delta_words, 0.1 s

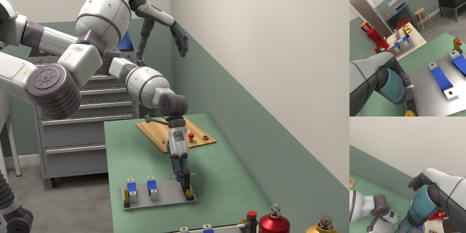R -51 369 1521, 0 100 0, 100 0 3, 119, tips 21 -14 152, 30 130 154, 6 130 155. L -1 813 1472, 2 100 2, -26 -1 97, 3, tips 22 -41 153, 24 -74 155, 9 -55 93. Camera 892, -1 37 93, 100 2 0

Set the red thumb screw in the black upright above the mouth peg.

R right 0 L right 2 open 1t500500500i500500500m500500501
